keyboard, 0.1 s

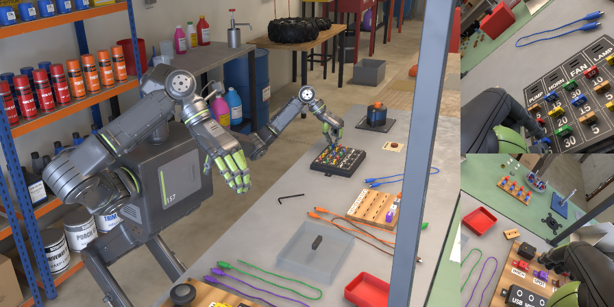R -36 491 894, 0 100 0, 76 0 -65, 96, tips 15 -12 123, 21 106 124, 4 106 125, -13 107 122, -28 104 102. L 362 772 1639, 4 100 -1, -90 4 43, 0, tips 14 -41 123, 18 -55 126, 7 -45 63, -10 -43 56, -22 -42 51. Base. Camera 1676, -2 44 90, 100 5 0

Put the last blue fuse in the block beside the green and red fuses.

L> d1 r2 w1 thumb 0 3 0 index 1 -2 0
